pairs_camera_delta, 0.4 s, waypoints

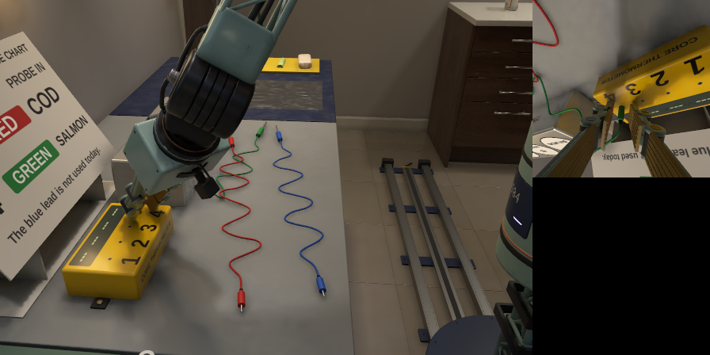R -220 46 833, -45 43 78, -72 34 -60, 30. Base. Camera 526, -1 -88 -48

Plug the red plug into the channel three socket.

position x=+67 y=-14 z=-65 rotation rx=-22.6 ry=+9.1 rz=-4.5 | base forward=+0 left=+0 turn_left=+0.0
